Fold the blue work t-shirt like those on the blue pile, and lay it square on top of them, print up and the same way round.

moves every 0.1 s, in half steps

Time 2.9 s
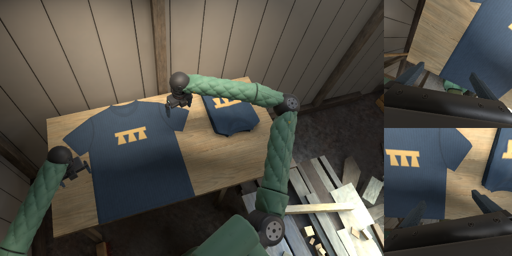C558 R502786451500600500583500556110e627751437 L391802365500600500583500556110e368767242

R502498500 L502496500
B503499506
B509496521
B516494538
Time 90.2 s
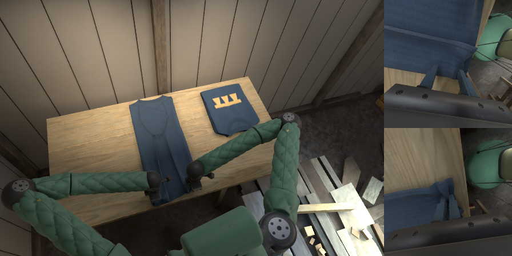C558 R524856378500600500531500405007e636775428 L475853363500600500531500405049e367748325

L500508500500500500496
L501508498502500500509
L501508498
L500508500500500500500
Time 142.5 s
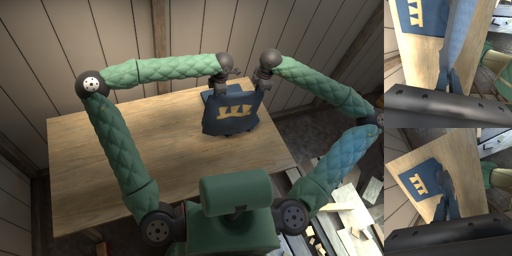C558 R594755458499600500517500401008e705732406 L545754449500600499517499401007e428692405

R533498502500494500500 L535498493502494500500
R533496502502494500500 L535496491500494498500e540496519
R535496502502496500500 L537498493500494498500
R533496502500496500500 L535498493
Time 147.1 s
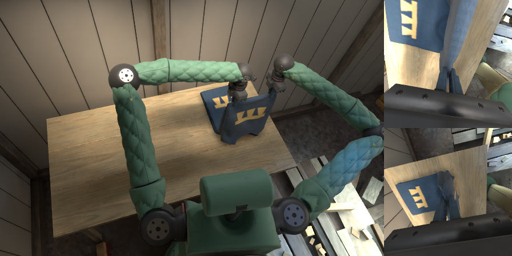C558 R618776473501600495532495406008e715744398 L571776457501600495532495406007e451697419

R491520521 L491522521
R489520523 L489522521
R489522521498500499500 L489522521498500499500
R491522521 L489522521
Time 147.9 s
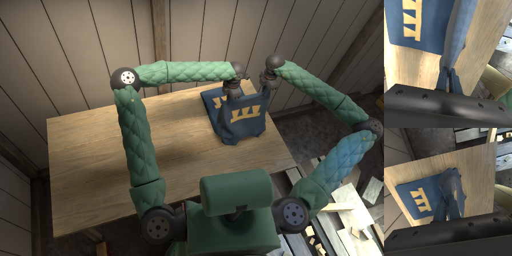C558 R615788484503600492532491406008e708748406 L567788468502600492532492406007e450707424

R486522526 L488522528
R488522526498500499500 L486522528498500499500
R490520527 L488522526
R488522528e472510529 L488524528498500499500
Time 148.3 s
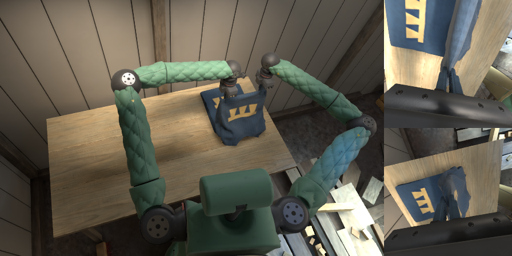C558 R612794491503599490532489406008e704750411 L564793475503599490532490406007e450712426

R488522528498500499500e470506530 L488524528
R488522528 L488524528498500499500
R487522530 L486522528
R489522530498500500500 L486524528498500500500e516532517
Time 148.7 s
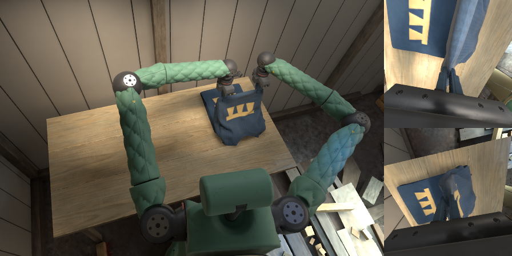C558 R610799498504599488532488406008e700751415 L562800482504599488532488406007e450717428

R488524528498500499500 L487522530498500499500e516532517
R488524528498500499500 L488522528498500499500
R488522528 L486524528
R491518521 L491520521498498500500
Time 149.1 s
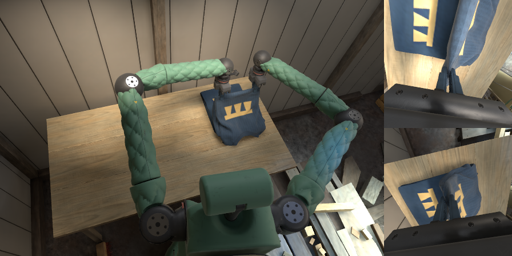C558 R608805504504599486532486406008e694753420 L560805488504599486532486406007e451722430

R496508509500500498500 L494506510
R498498500 L498498499500500500500
hold
hold
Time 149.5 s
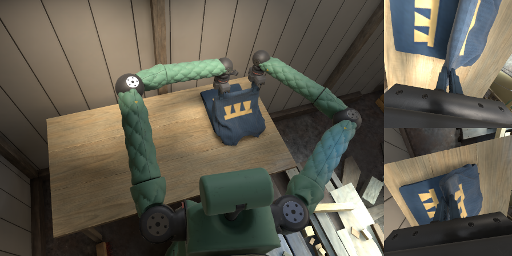C558 R608806505505599486531485406008e693753421 L559806489504599486532485407007e451723431

hold
hold
L498498499
hold
hold
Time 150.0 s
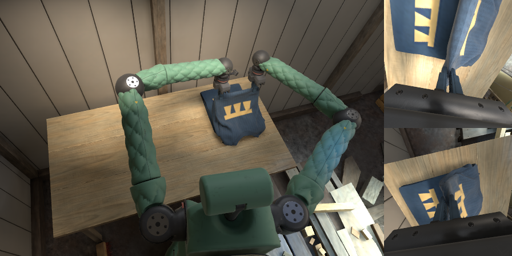C558 R608806505505599486531485406008e693753421 L559806489504599486532485407007e451723431

R494508508498498500500 L494508510498500499500
R489520521 L491520523
R484526529498500499500 L489528530498502499500e520538516
R486524528498500499500 L488526528498502499500e522534515
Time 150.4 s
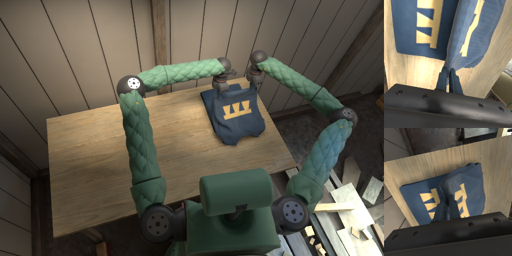C558 R606810510505599485532484407008e689755424 L558810494505599484532484407007e452727432

R488524526498500499500 L488524526498500499500e520538516
R490522525498500499500 L490522525e520540516
R490522525 L489522523498500499500e522540515
R490524525498500499500 L490524525
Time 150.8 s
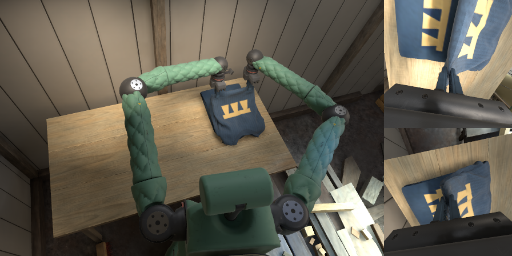C558 R604816515505598482532482407008e683758429 L556816499506598483531482407007e454732434

R490524525 L490526525
R488524526 L488524526498500499500
R490522525500500498500 L488522526
R487522524498498499500 L489524523
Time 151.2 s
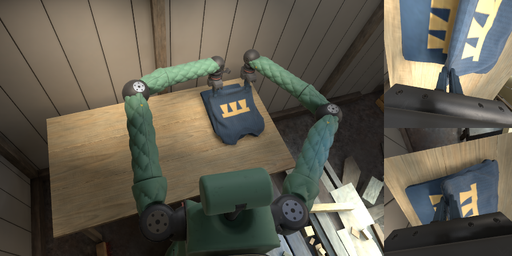C558 R602822522506598481532480407008e677760433 L554823506506598481531480407007e456738435

R489522523 L491522523498500500500
R489522523 L490522525e536534514
R489520523498500499500 L491522523498500499500
R491520523 L489518523
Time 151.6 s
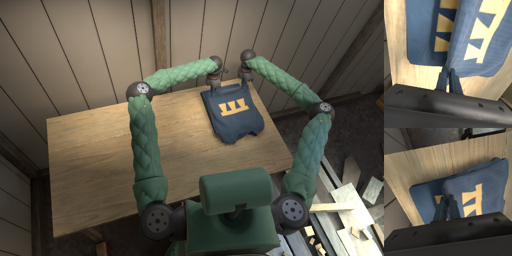C558 R600827527506598480532479408008e670763436 L552828511506598479531478407007e459742437

R489520523 L487520524
R491518523500500500500 L489518523498498500500
R489516521498500499500 L491518521498500499500
R491516521 L491516521
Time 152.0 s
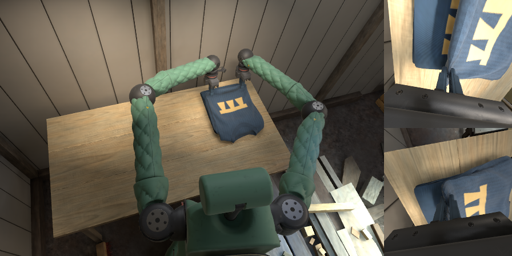C558 R598832533507597478532477408008e664766439 L550832517507597478531476408007e461748438

R491514521 L489516521
R491514521500500500500 L491514521498498500500
R491514521 L491514521
R490512519498500499500 L492512518500500498500e542534510
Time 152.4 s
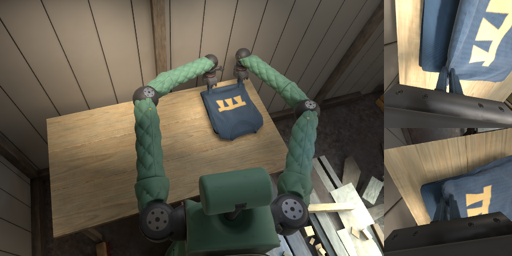C558 R596837539507597477532476408008e657768442 L548837523508597476532475408007e465752439

R492510518 L492512516
R490508517 L490510517498500500500
R492508516 L490510517498500500500
R492508516500500498500 L494508516
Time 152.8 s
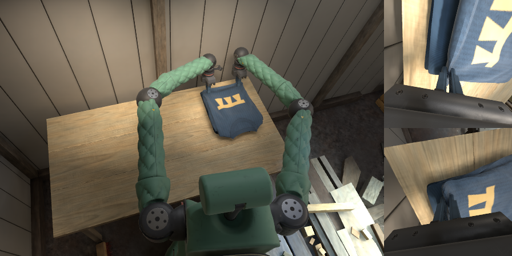C558 R594840543508597475532474409008e650770444 L547840527508596475531474409007e468755440

R493508514 L494508516500500500500
R493506514500500500500 L491506515
R493506514498500500500 L493506514
R493504512 L493504514500500498500
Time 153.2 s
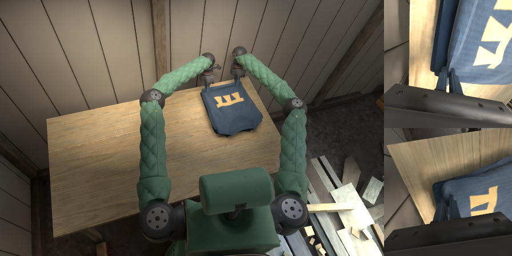C558 R593842547508596474531473409008e643771446 L546842531508596475531473409007e472759441

R492504510 L493504512
R496504509 L494504508500500500500
L497502503
hold
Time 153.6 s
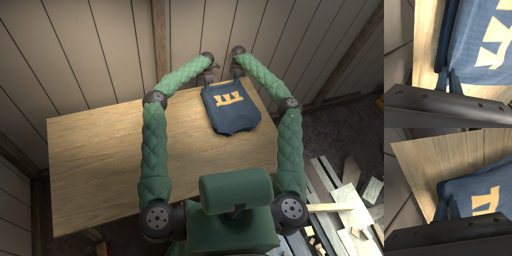C558 R592843549508596474531472409008e639772447 L545843533509596474531472409008e474761441

hold
R498500499
hold
hold
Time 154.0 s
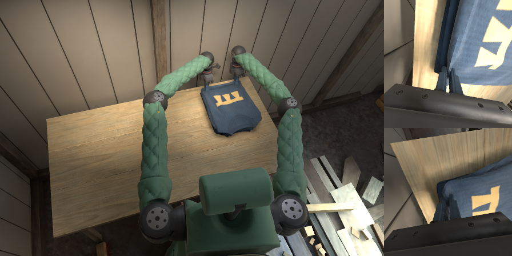C558 R592843549508596473531472409008e639772447 L545843534509596474531472409008e475761441

hold
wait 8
R497496497500500500510 L495498497500500500511
R497494497500500500517 L498496499500500500518
R498494499 L498496499
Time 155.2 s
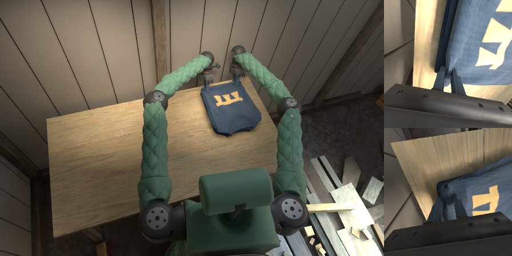C558 R592843550508596473531472409025e638772448 L545843534509596473531472409015e475761441

R499492496 L497494497500500500513
hold
hold
hold
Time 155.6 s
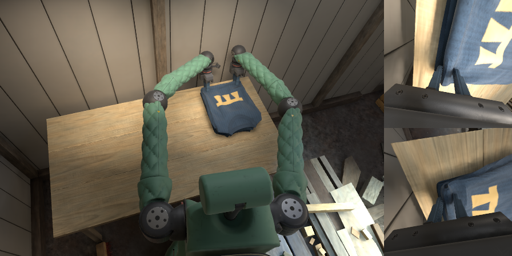C558 R592843549508596473531472409025e639772447 L545843534509596473531472409028e475761441

R500496498500500500503
R498492499 L498494499
R498488499 L498488499
R498482499 L496482501e535512502
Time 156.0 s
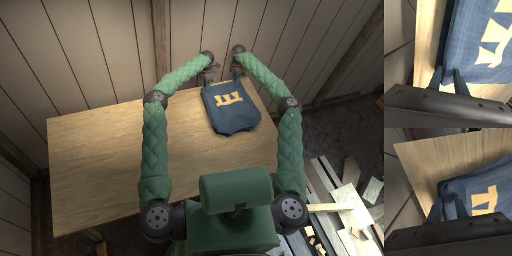C558 R592842550508596473531472409028e639771448 L545842534509596473531472409028e475760441

R498478500 L496478501
R496476501 L498474500
R497474503 L497474503502500500503
R497470505 L495472505
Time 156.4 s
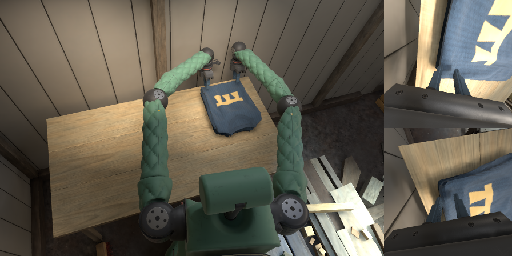C558 R592837551508596473531472409028e637769448 L544837535509596474531472409030e475758441

R497470503502500500507 L495472503500500500508
R496474499 L496474499500500502500
R499476496502500500511 L499476496502500501504
R501474494502500501500 L499474494504500501500
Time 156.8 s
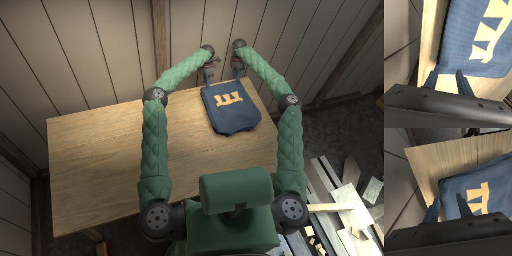C558 R591832552508596475531473409039e637766448 L544832536508596475531473409040e475755441

R500470492504500501504 L498470492504500501504e523500503
R500464490504500501500 L500464490504500501500e518494500
R501460485506500501503 L503460487504500501503e516494500
R503458481507500502500 L504460483507500502500
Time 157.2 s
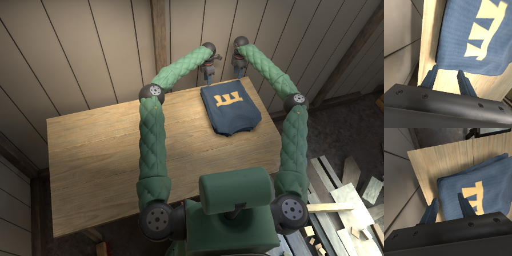C558 R592825550507597478532477408046e643763447 L544826534507597478531476408047e472749440

R504458476505500503504 L505458478507500502504
R506454474505500503500e513484495 L505454472506500501500
R507454469506500501504 L507454469506500501504
R510452465506500501500 L508454465507500502500e501476498
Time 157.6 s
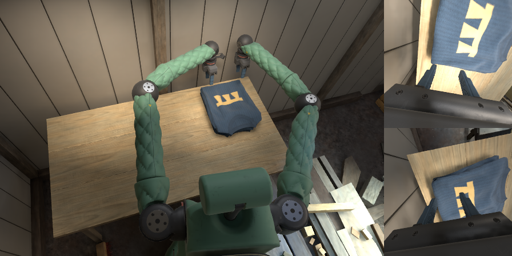C558 R594815544506598483532482407054e654757443 L546815528506598484531483407055e465741438

R509452461507500502503 L509452461505500503503
R512456456507500502500 L512454456505500503500
R513456453507500502504 L511456454507500502504
R511456452507500502500 L511456454506500501500
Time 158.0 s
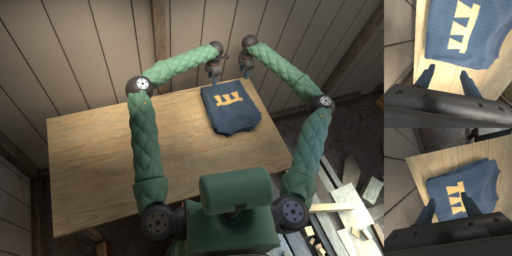C558 R597806535504599489532488406061e667752437 L549806519503599489532488406062e460731435

R512458450505500503504 L511460452506500501504e496476493
R512462450505500503500 L511462452507500502500
R513464452507500502503 L513464452507500502503
R513468453 L513470453504500501500
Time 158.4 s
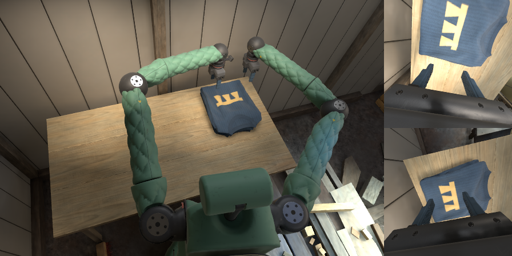C558 R600798524502600494533494406068e679749431 L553799509502600494532494405069e455722431

R512472456504500501504 L512472456504500501504
R508476459504500501500 L509476461504500501500e505484497
R509480463504500501504 L509480463504500501504
R508482467505500503500 L508482465504500501500
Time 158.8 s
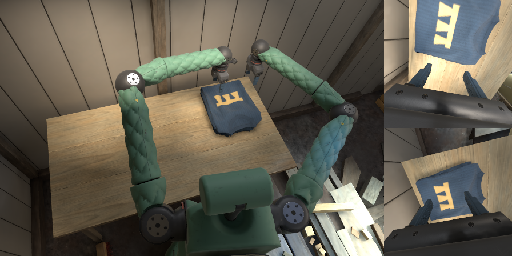C558 R603794516501600497533497406076e687748425 L555794501501600497532497405077e453715428

R507484469505500503503 L507486469504500501503
R504486474 L506488474504500501500
R503490479502500500500 L505490478502500501500
R501494487 L501494487
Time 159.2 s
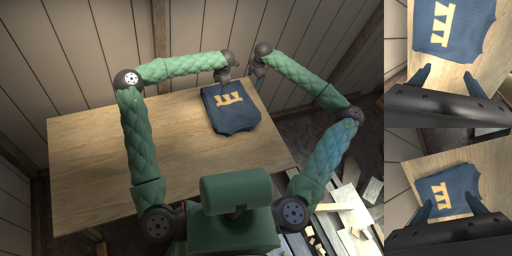C558 R604792512500600500533500405079e692748421 L557793496500600500532500405080e452713427

hold
hold
R503502497500500500496 L492502494500500500496
R513508495500500500493 L489508488500500500493
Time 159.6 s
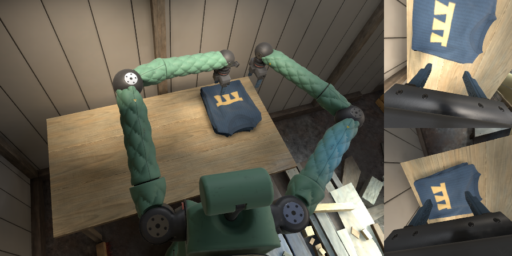C558 R605793511500600500533500405079e693748421 L556793496500600500532500405076e451713427

R519512493 L486512485
R519514495500500500496 L486516483500500500496
R523520494 L483520481e497516505
R525524494500500500497 L483524481500500500497e495518505
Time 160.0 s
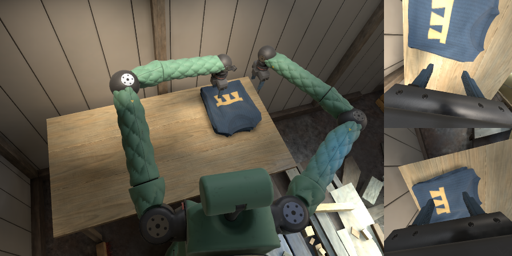C558 R610798510500600500533500405065e696750418 L553798492500600500532500405066e448714426

R527528493 L483526480e493520506
R527530493500502500496 L480530478500500500496e491522506
R529534493 L480534476e489526507
R527534493500500500497 L482536478500500500497e489528507
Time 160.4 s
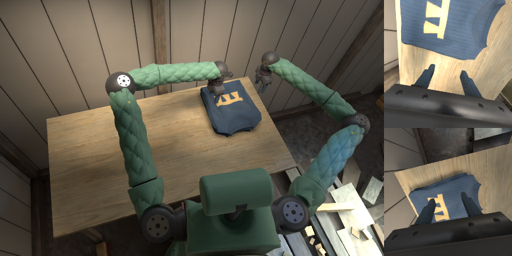C558 R617805509500600500532500405058e700753415 L549806488500600500532500405059e444715425

R527540491 L484540477e494528508
R527544491500500500496 L484542477500500500496e494528508
R527544491 L484544477e492532508
R525544492502500500497 L484546477500500500497e494532510
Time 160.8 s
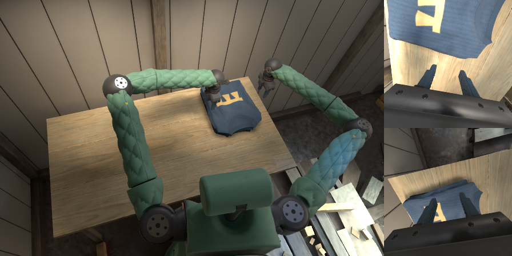C558 R623816508500600500532500405051e704757411 L546816483500600500532500405052e440719425

R522548490 L487546479e498532511
R520548491500500500500 L489548480e501534512
R518548491 L489548482e501536512
R517548492 L490548486e503534512
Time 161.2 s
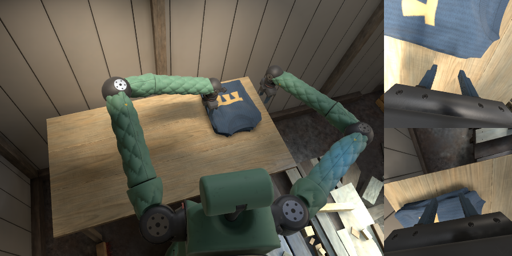C558 R628827507500600500532500405051e707762408 L544827479500600500532500405052e438724426

R513546493 L492546485e505536513
R511544493 L494546485e505536513
R506542492 L497544488e510534514
R502540493 L498540492e512532514
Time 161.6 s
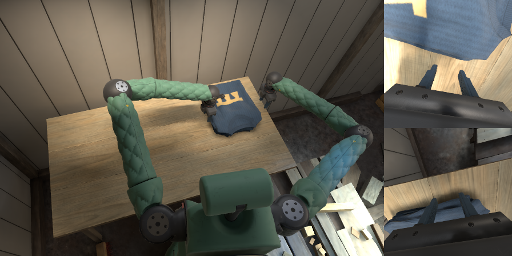C558 R630838506500600500532500405051e709766407 L543837477500600500532500405052e438729428

R501538496 L499536494e514530513
R501534496 L499534494
R499530494 L501532496
R497526495 L501526498
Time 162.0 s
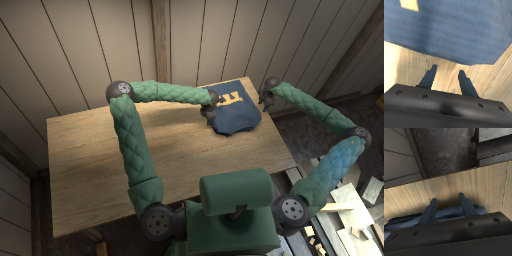C558 R631846505500600500532500405051e709769407 L544845477499600500532500405052e440733429

R497522497 L500520498
R497516497 L499518496
R497506497 L499510496
hold
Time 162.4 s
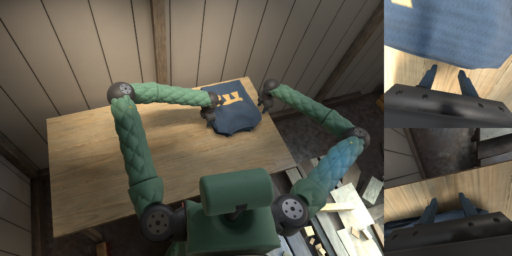C558 R630849505500600500532500405051e708771407 L544849476500600500532500405052e440736430

hold
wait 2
R496496499 L500496500
R491496496 L504496499
R488494495 L506496499501500498500
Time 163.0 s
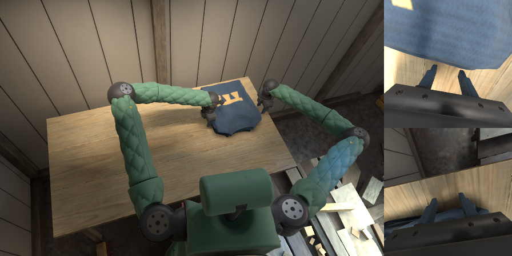C558 R630849505500600500532500405051e708771407 L544849477500600500532500405052e441736430

R488494495 L506496501
R488494495 L504496501
R488494495 L504496499e518508508
R488494495 L504496499
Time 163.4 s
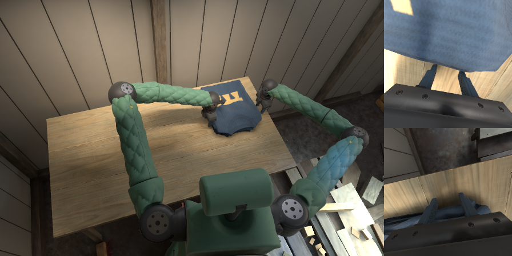C558 R627849504500600500532500405051e708771408 L546849477500600500532500405052e442736431

R486494495e487500514 L506494501
R486494495 L506496501
R486494495 L506496501
R488496495500500500497 L506496499500500500497
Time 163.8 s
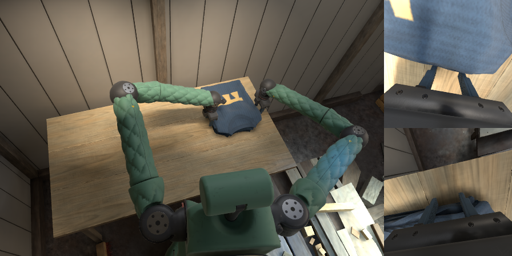C558 R625849503500600500532500405051e707770409 L548848478500600500532500405052e443735431

R489494497500500500496 L506494499
R489494497500500500508 L506494501
R488492495500500500490 L506494501
R488490495 L506494501
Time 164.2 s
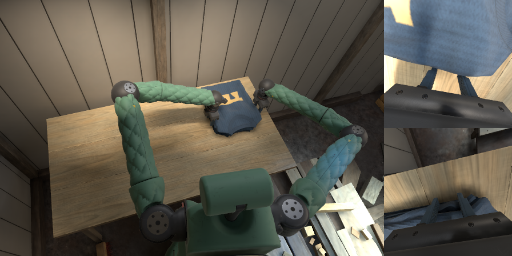C558 R622848503500600500532500405040e706770409 L549848478500600500532500405049e445735432

R490490494502500500505 L506492501
R490492494 L506492501
R488492495 L506492501
R486492495 L506492501
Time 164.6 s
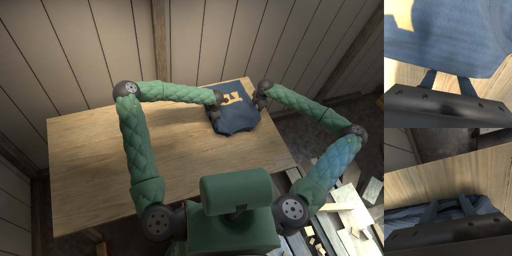C558 R621847502500600500532500405050e706769410 L551847479500600500532500405049e446735432

R488492495 L506492501
R488492495 L506492501
R488492495 L506492501
R491492496 L504494499
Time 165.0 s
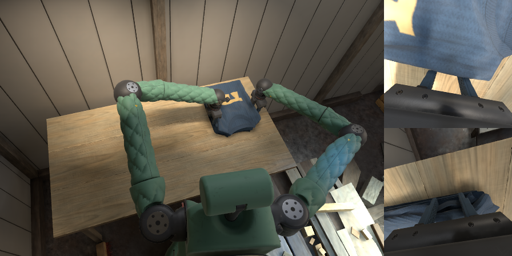C558 R619846501500600500532500405050e705769410 L553846479500600500532500405049e447735433

L502496500
hold
hold
hold
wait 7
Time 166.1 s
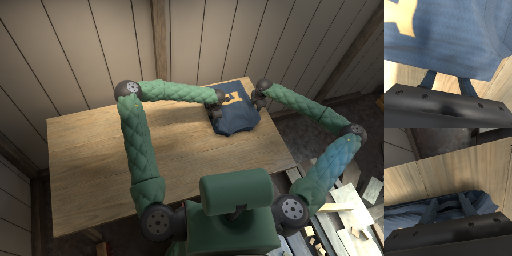C558 R618845501500600500532500405050e705769411 L553845479500600500532500405049e448735433

R506496501 L492496494
R515496503 L485496491
R519494503 L482494492
R519494503 L482494492
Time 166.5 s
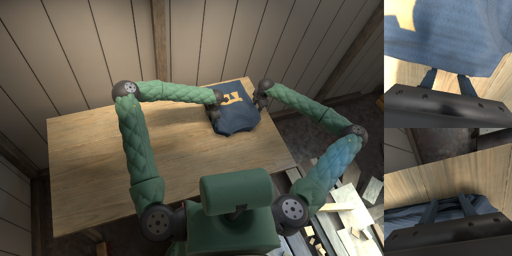C558 R622845502500600500532500405050e706769410 L550845478500600500532500405049e445735432

R519494503 L480496493e496504499
R519496503498502500500 L480498493
R519496503 L482496492
R517494504 L484494492
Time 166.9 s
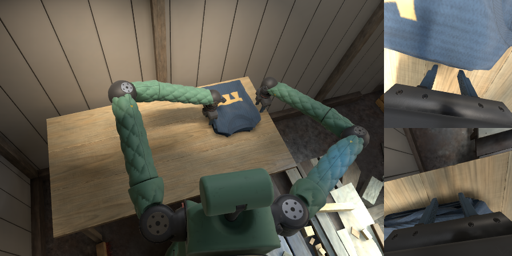C558 R626845504500600499531499405050e707769408 L546845477500600500532500405049e442733430

R513488501 L488490493
R504484499 L493486496
R502480500 L493480498
R502476501e490494511 L494476499
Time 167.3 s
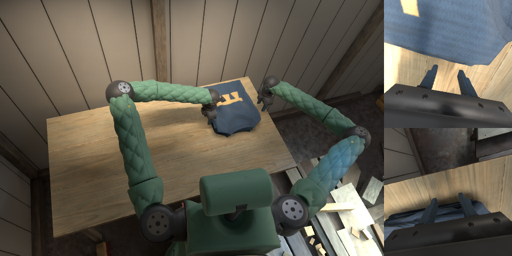C558 R628842504500600499531500405050e708768407 L545842477500600500532500405049e440732429

R502472501e490492511 L494472499
R500468500500500500506e489492513 L496470499500500500507
R498464500 L496466501
R499460502500500500510 L496462501498500500513e506494501
